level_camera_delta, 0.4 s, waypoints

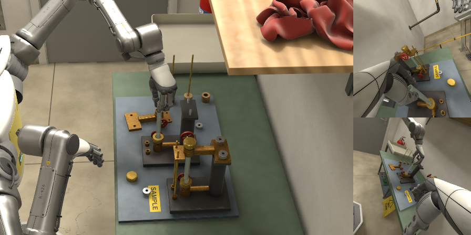R -219 1175 1027, 0 100 0, 70 0 71, 104, tips 9 -10 133, 25 112 135, 7 113 135, -11 113 131. L 7 1234 1371, -3 100 -4, -58 2 81, 8, tips 16 -37 134, 26 -61 136, 7 -62 135, -12 -42 66. Base. Camera 1472, 3 68 73, 100 -5 0

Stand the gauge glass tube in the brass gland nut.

R500500500500502500500t500500500i500500500 L500512500500500500492t501493498i499503499m500504498r500499500 B500500500
